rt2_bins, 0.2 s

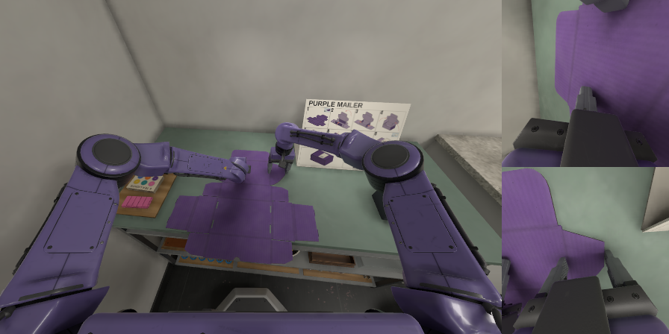R 625 -125 868, 0 5 -100, 0 -100 -5, 71. L 644 41 866, 70 -6 -71, -71 6 -70, 0. Base. Head 0 49. Camera 125 -1 1456, 66 0 -75, 0 -100 0

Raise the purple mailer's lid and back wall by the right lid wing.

0 127 129 129 127 114 127 65 128 128 128 128 128 128 255 128 128 128 128 128
